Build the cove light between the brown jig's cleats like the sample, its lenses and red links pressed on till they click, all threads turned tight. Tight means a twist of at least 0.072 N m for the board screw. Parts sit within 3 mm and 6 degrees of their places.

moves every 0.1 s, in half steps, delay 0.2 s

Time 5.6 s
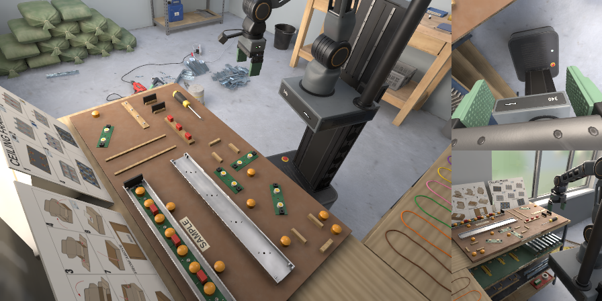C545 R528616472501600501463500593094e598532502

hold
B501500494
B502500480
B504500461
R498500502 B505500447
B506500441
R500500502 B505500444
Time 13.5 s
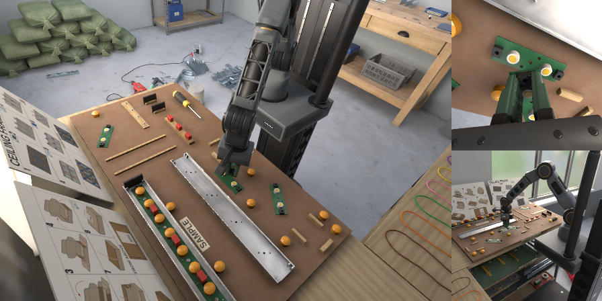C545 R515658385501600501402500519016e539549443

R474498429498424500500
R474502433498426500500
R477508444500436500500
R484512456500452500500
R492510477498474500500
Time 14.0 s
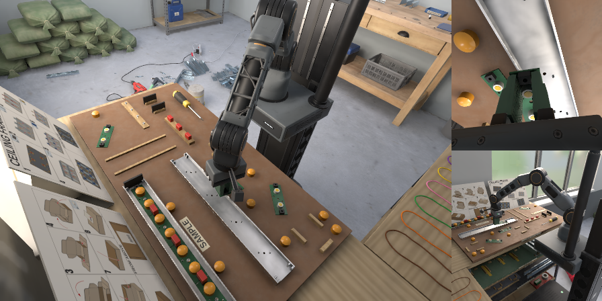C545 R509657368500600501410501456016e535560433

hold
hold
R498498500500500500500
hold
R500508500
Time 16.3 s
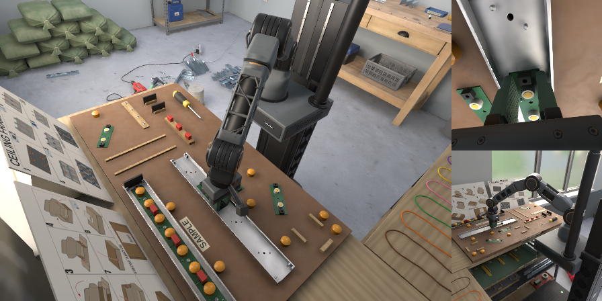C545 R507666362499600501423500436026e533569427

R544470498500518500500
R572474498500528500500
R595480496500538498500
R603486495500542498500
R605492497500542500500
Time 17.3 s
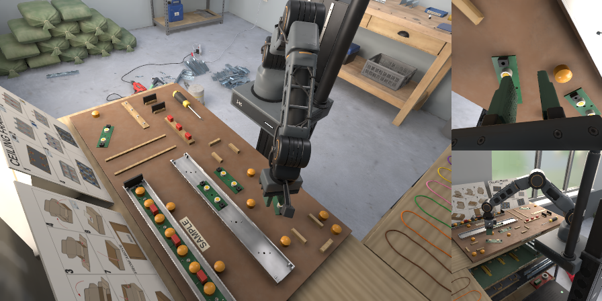C545 R546658360500600501401500485030e551560429

hold
hold
hold
R500522500
R498542500498498498500
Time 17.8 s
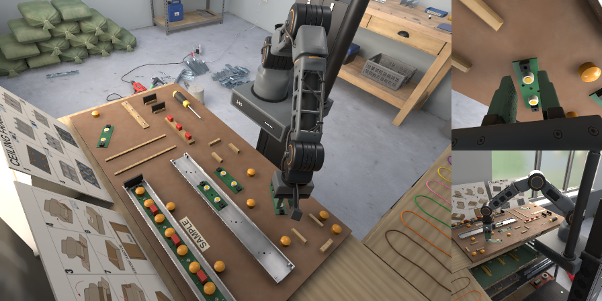C545 R552660360500600501400500495030e555561428

R498540498
R500522500
R500508500
R500502500
hold
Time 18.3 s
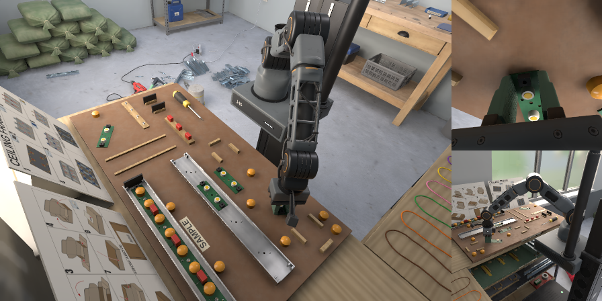C545 R552668360501600501400501494030e555565426

R500500500500500500470
hold
hold
hold
hold
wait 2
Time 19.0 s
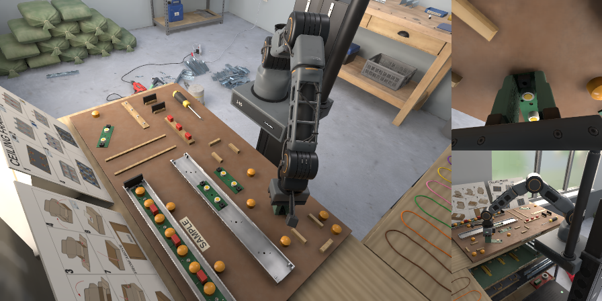C545 R552668359501600501400501494019e555565425

hold
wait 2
R500490502
R496480500500498500500
R483472488500490500500
R464466473500478500500
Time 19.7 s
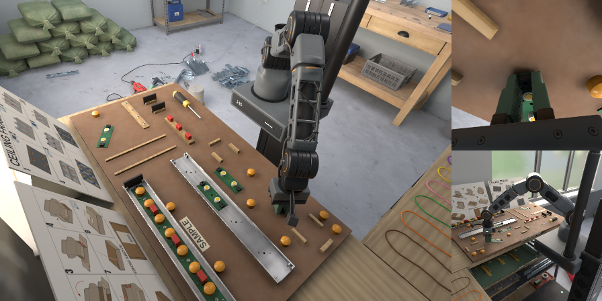C545 R552666360501600501400501494016e555564426

R443468459500464500500
R426472447500452500500
R419482443500446502500
R419492443500448502500
R432502452500456500500
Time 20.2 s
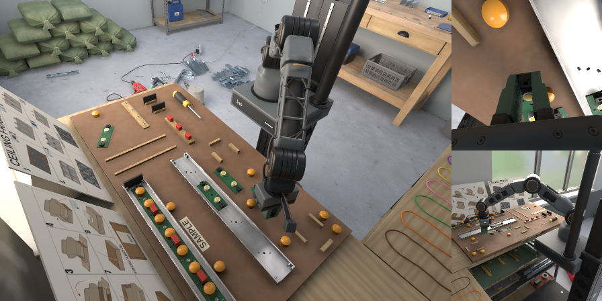C545 R540659351501600501405501468016e549568424

R449510463498466500500
R474508480498480500500
hold
R500500500
hold
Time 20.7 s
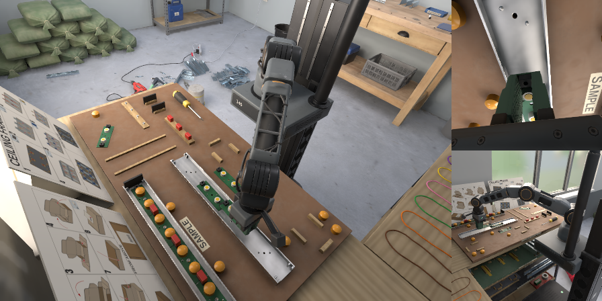C545 R524659340501600501423501436016e542583418

R500502500
R500516500500500502500
R500530500
R502528500
R500518500
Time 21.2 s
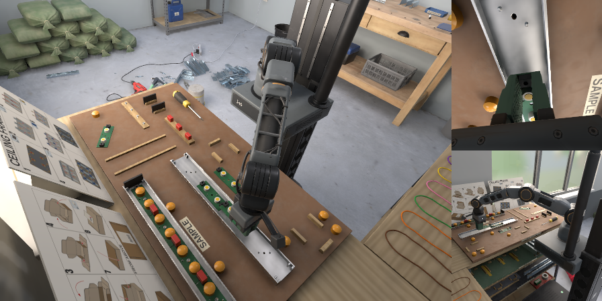C545 R524662340500600501423501436016e542584418

R500512500
R500510500
hold
hold
R500502500502500500510
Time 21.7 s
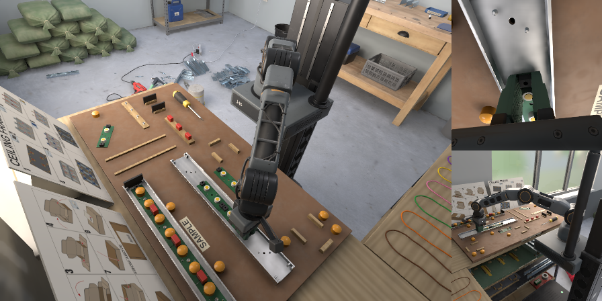C545 R524666340500600501423501436016e542586417

hold
hold
hold
R500500500
R500490500
R496478504500502500492
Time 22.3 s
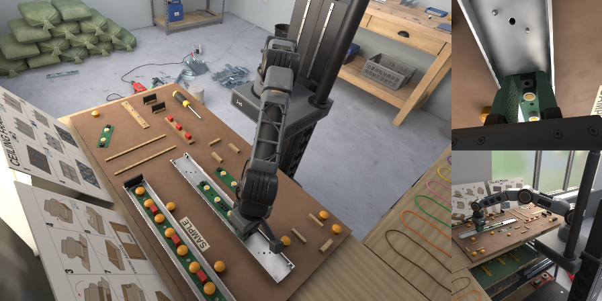C545 R524666340500600502423501436026e542587417

R480470522500508500500
R462472543500518500500
R440474567500530500500
R426478586500538500500
R419482593500540500500
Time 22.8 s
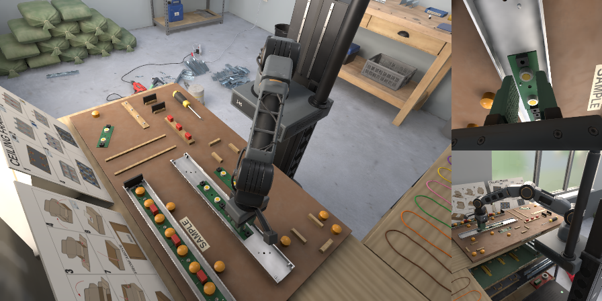C545 R522661343500600502420501439026e540579420

R417486593500540500500
R417488593500540500500
R417490593500542500500
R417492593502542500500
R417494593502540500500
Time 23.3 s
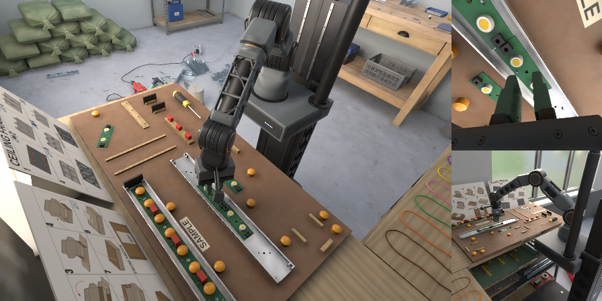C545 R499656369500600501403501475018e530561434

R417496593502540500500
R417496593500542500500
R415498593500542502500
R415498595502540502500
R417500593502540500500
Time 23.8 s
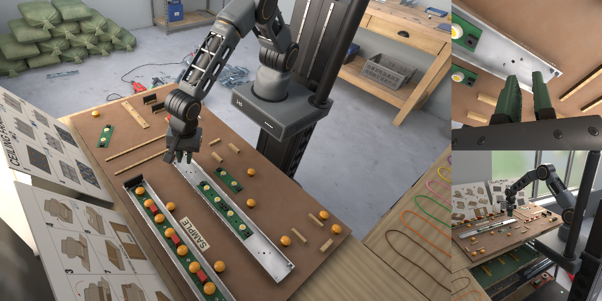C545 R477655395501600500401501514018e521554447

R417502593500542500500
R417504593500540500500
R417506593502540500500
R418510591502540500500
R420514589500540502500
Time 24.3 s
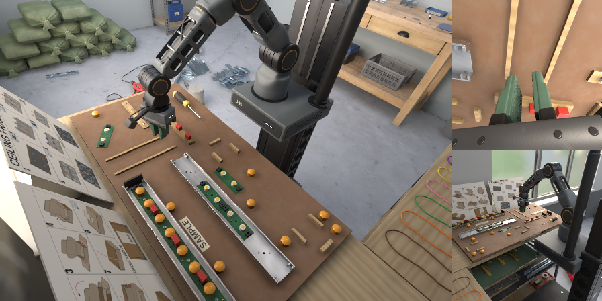C545 R455655421501600500414501551018e511554459

R433518576500534502500
R451518556500524500500
R473512530502512500500
hold
hold
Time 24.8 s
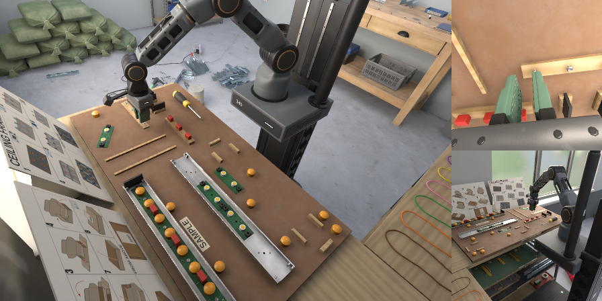C545 R437658442501600500434501575018e500560468

hold
hold
hold
R500500498
hold
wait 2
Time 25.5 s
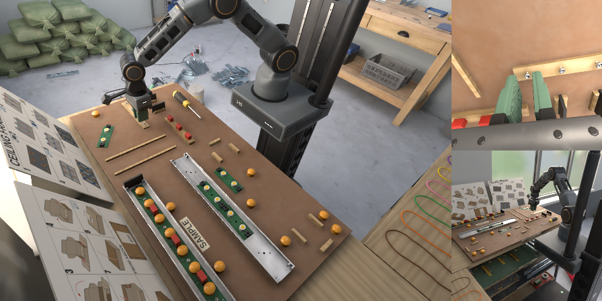C545 R435659444501600501436500577018e499561468

R500520500
R500538500
R500536500
R500520500
R500510500
hold
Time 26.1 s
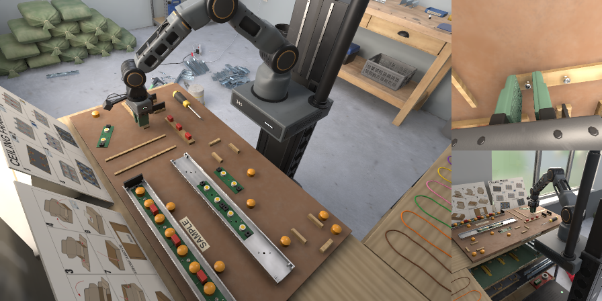C545 R435664444501600501436500577018e497564467

hold
R500498500498502500482
hold
R500500500500500500500
hold
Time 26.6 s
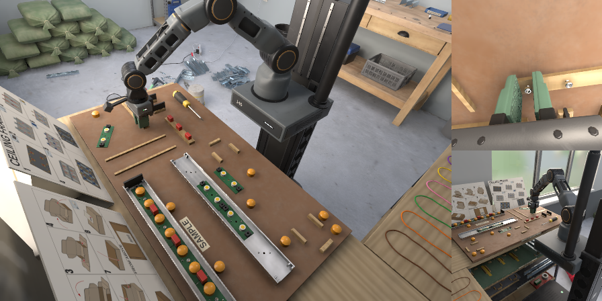C545 R435666444501600500437500577018e497564467

hold
hold
hold
hold
hold
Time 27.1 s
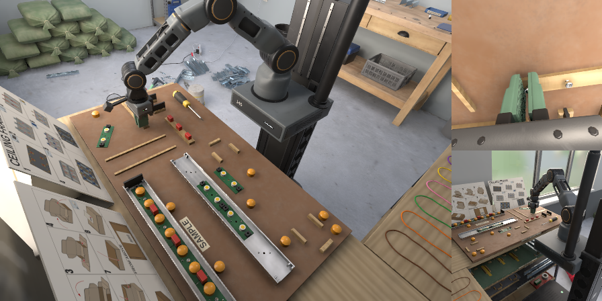C545 R435666444501600500437500577008e497564467

hold
R500490500
R504480498
R518472481
R534468461
R552470438
R567478422
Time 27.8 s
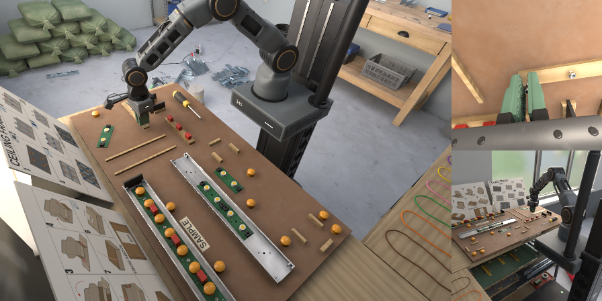C545 R437662441501600500437500577008e499562467

R574486414
R576488412
R576490412
R576492412
R576492410
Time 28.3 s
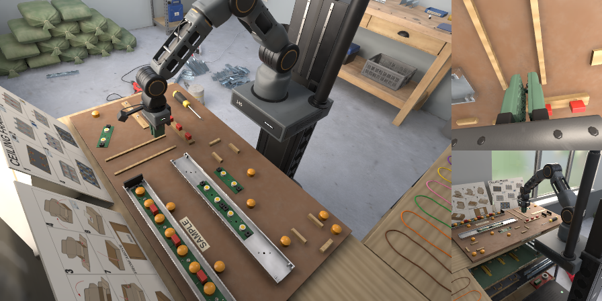C545 R454657422500600501437500577008e510555458

R576492410
R576494412
R576496412
R576496412
R576498412
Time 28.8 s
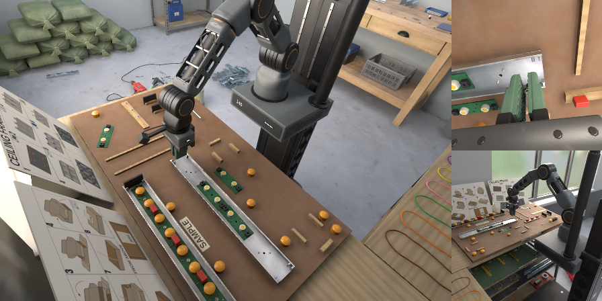C545 R476655395500600501437499577008e520555448

R574500412
R574502412
R576504410
R576504412
R576508412
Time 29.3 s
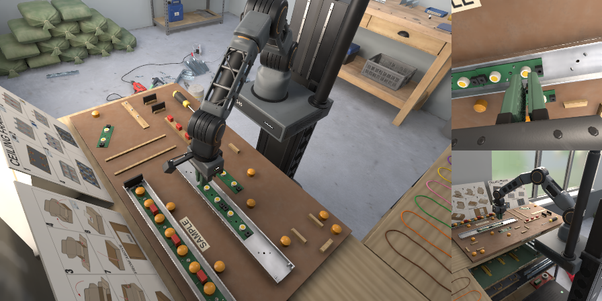C545 R495654373500600501437499577008e529560436

R574512416
R561516429
R545518448
R523512472
R507504491
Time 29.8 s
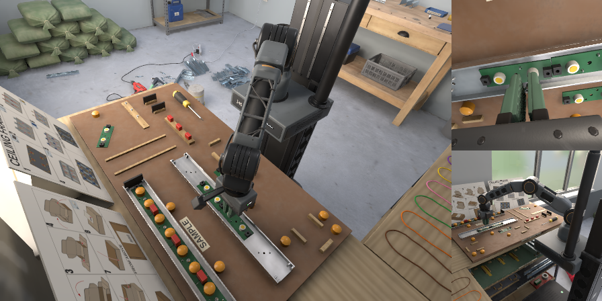C545 R515658348500600501437499577008e537574423

hold
hold
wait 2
R498500502
hold
hold
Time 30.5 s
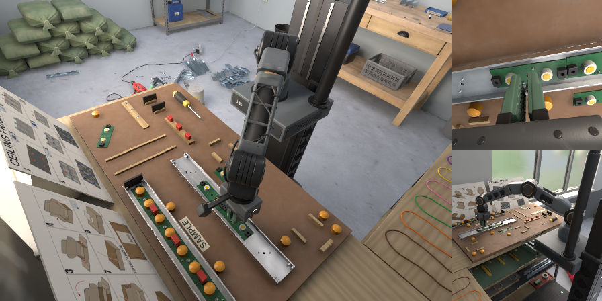C545 R517659346500600501437499577008e538577421

hold
R500516500
R500530500
R500528500
R500518500
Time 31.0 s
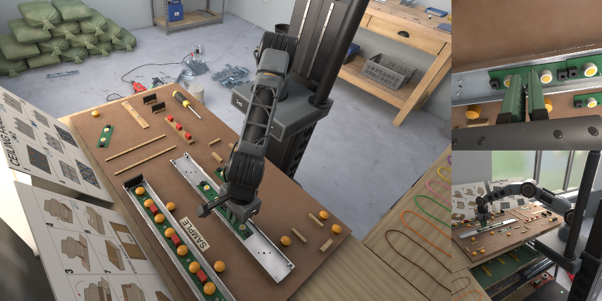C545 R517661346500600501437499577008e538578421

R500512500
R500510500
R500506500
hold
hold
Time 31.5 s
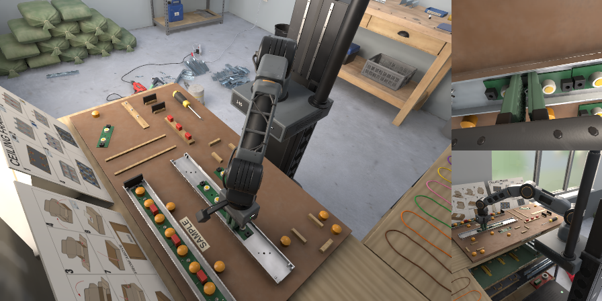C545 R517665346500600501437500577008e538580420

R500504500500498500510
R500504500500498500505
R500504500500500500500
hold
hold
hold
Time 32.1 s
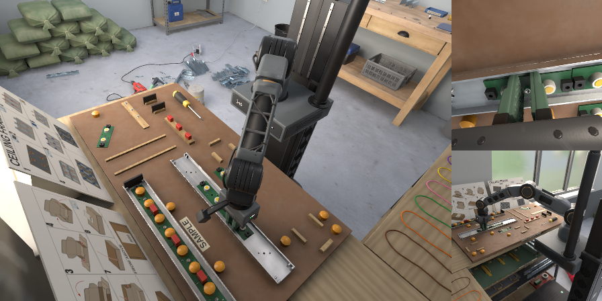C545 R517665346500600501436500577013e538580420

R500498502
R500488502
R503478512500496500525
R509470531500486500500
R519470558500474500500
R527474583500464500500
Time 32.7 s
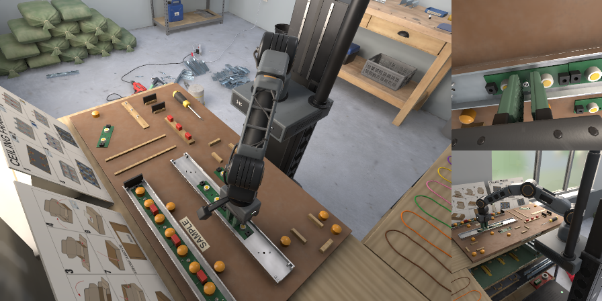C545 R517663347500600501435499576013e538578421

R531480599500458500500
R533486603500454500500
R535494603502454500500
R535500603502454500500
R530508591500458500500
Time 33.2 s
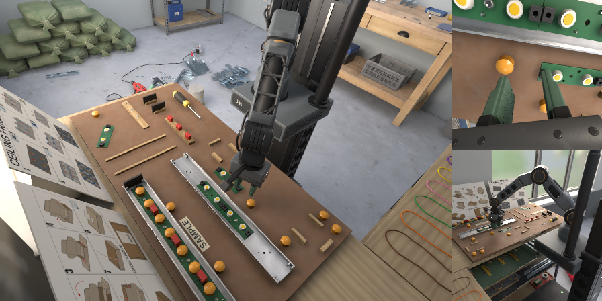C545 R526657372500600500411500546038e542556434

R522516572500468500500
R514516547502480500500
R506508521
hold
hold
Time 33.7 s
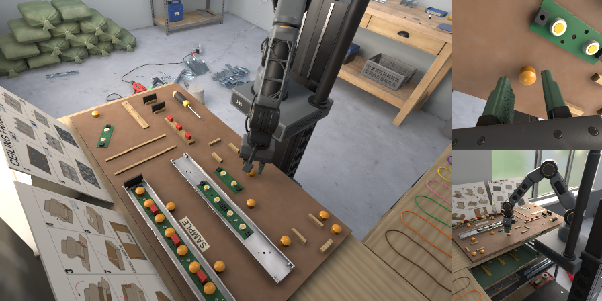C545 R532659391500600500402500519038e546546445

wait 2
R500526498
R500546498500498500500
R498540498
R498522500
R500510502
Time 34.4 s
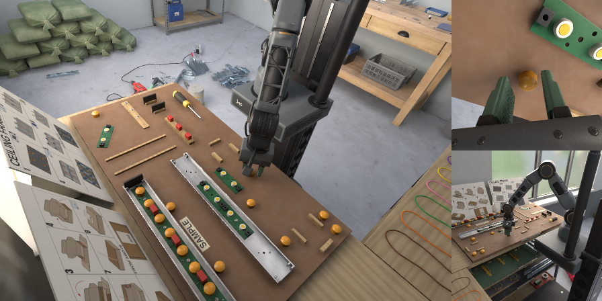C545 R532663391500600501402500519038e545548442

hold
hold
R500498500500500500462
hold
hold
R500500500
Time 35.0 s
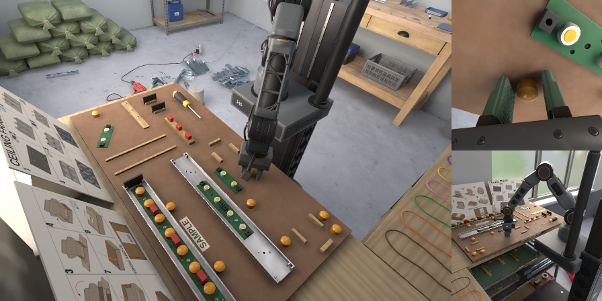C545 R532667391500600501402500518038e545550440

hold
hold
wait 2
R500492500
R498482498
R491472483500490500500
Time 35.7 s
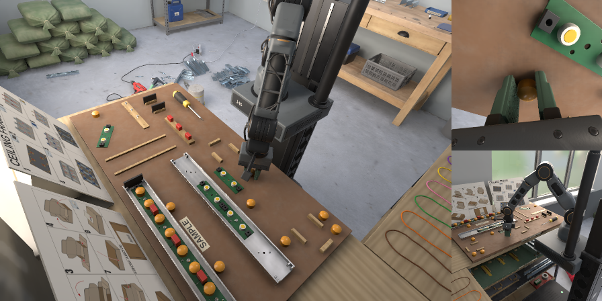C545 R532667391500600501402500518025e545550440

R485466463500476498500
R475468438500462498500
R467470421500450500500
R464478410500444502500
R464484408500444502500
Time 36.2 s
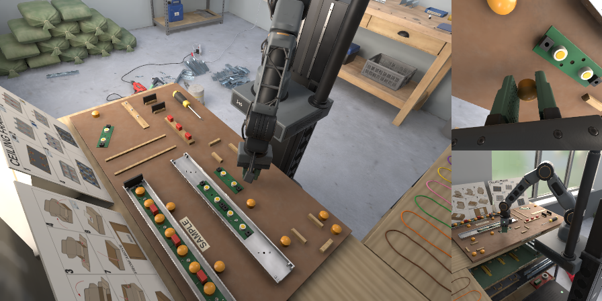C545 R530661385501600501400501506025e544550440

R462492408500442500500
R464498410500444500500
R469506425498454500500
R477512446498466500500
R489508471498482500500
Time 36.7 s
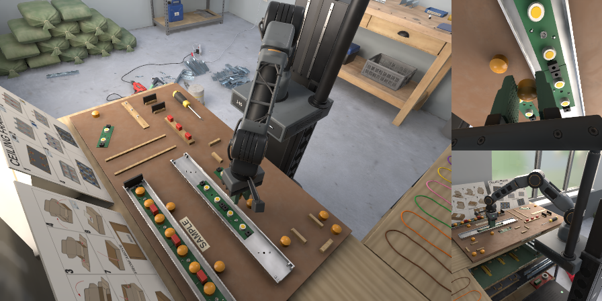C545 R519656358500600502414501450025e539564428

R497504490
hold
R500500502500500500500
R500502502
R500514500
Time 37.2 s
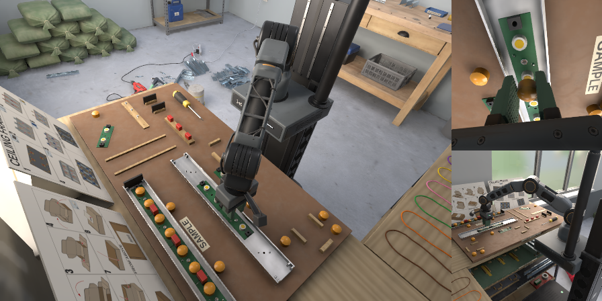C545 R515658351500600501423501437025e538572424

R500526500
R500526500
R500520502
R500516502
R500516500
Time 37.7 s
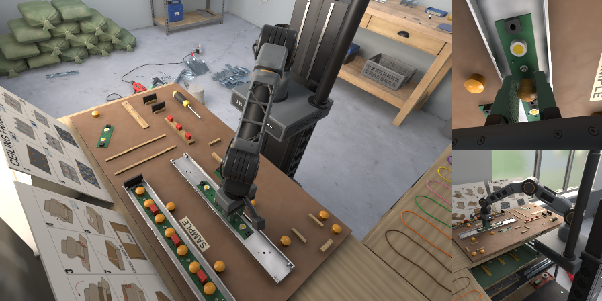C545 R515663351501600501423501436025e537574423

R500520500
R500526500
R500528500
hold
hold
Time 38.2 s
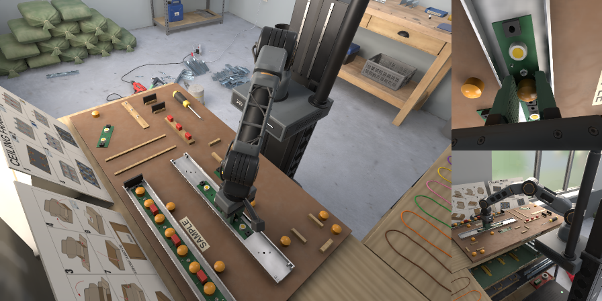C545 R515665351500600500423500437025e537576422

R500514500
R500502500500498500510
R500500500500500500507
R500500500500500500500
hold
hold
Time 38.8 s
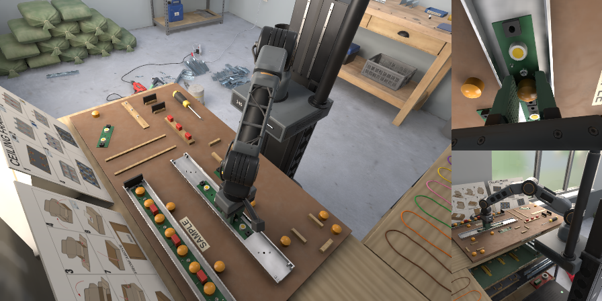C545 R515665351500600501423500436025e537575422

hold
R500498500
R500490500
R500482500
R500480500
R498480502500500500540
R489482513500500500540
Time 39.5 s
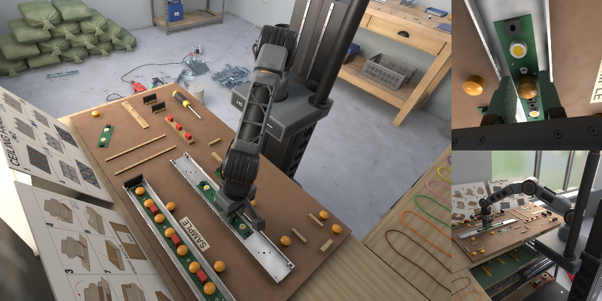C545 R515663351500600501423500436032e537574423

R480486524500500500540
R475494530500498500540
R475502530500498500540
R484504519500500500540
R493500505500500500533
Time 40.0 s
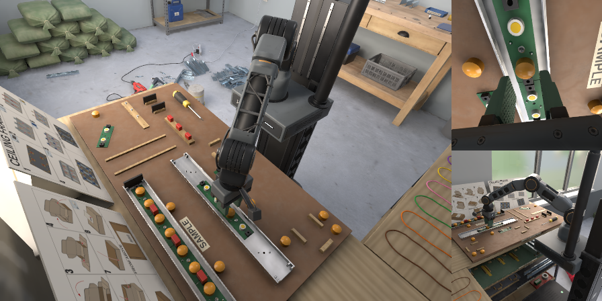C545 R512659355500600500424500436039e536569426

R498500500
hold
hold
hold
R502524500
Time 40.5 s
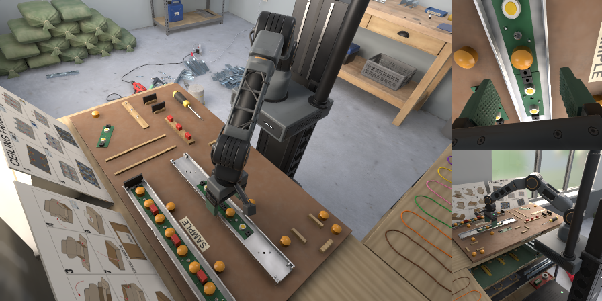C545 R510659358500600500424500435081e535568427

R502546500
R500542500502502500500
R500522500
R500510500
hold
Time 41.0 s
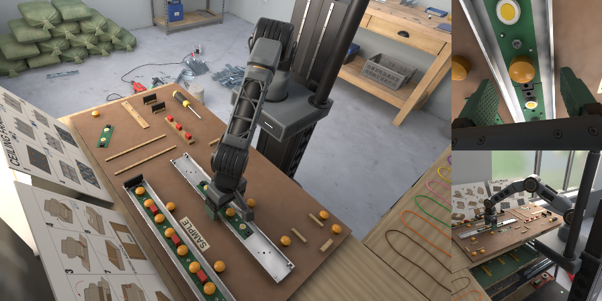C545 R510666358500600501423501436081e534572425

R500500500
R500498502500500500460
R500498500500500500460
R500500500500500500460
hold
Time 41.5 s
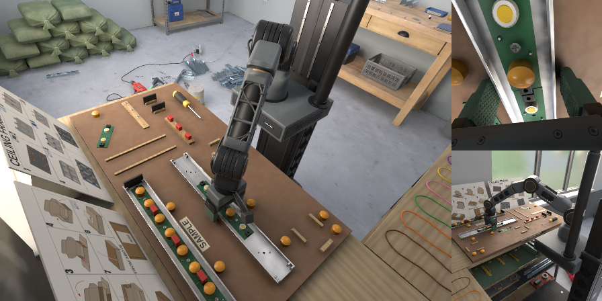C545 R510668358500600501423501436081e534572425

R500500500500500500460
R500500500500500500460
R500500500500498500490
R500500500500498500490
R500500500500500500490
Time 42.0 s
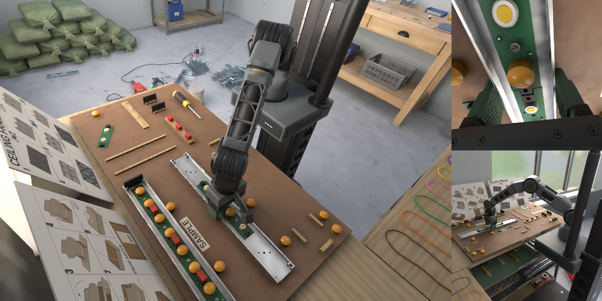C545 R510668358500600501423501436064e534573425

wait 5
R500490500
R502480502
R515464511
R536454525
R562456544
R585472562
R594486569
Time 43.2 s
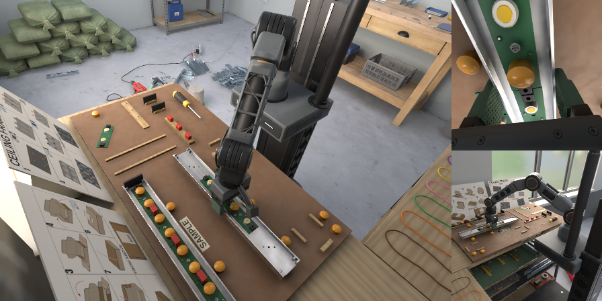C545 R514662360500600501423501436064e537566428

R591496566
R575506557
R556512543
R530508523
R509500507500500498500
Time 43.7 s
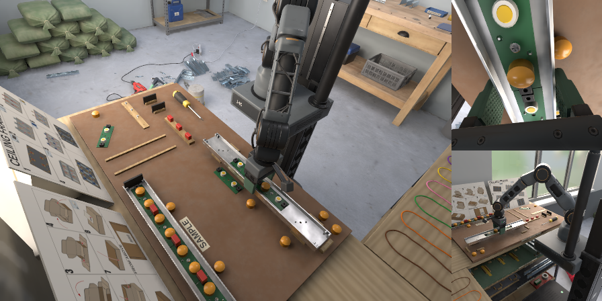C545 R535659376500600501423500436064e548552438

hold
hold
R498508498
R498520498500500502500
R498524500
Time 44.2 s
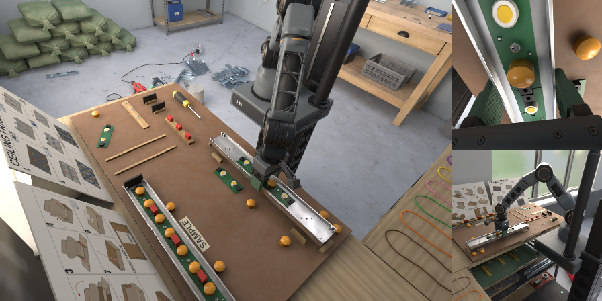C545 R541661380501600501423501436064e550551438

R500520500
R500514500
R500508500
hold
hold
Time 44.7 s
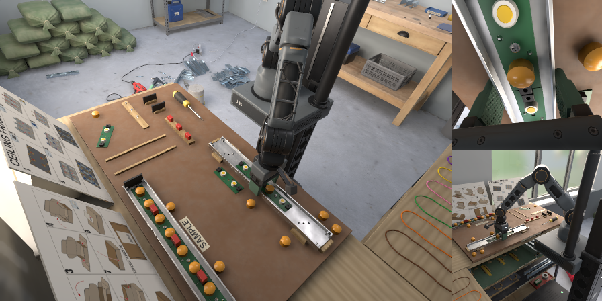C545 R541667380500600501423500436064e549554435

R500502500500500500510
R500502500500500500509
hold
hold
hold
R500500502
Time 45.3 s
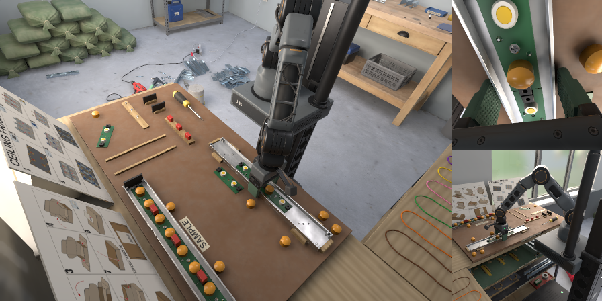C545 R541668379500600501423501436073e549554435

R500494502
R500482500
R500472500
R500464500
R488464501500500500460
R470472499500500500460
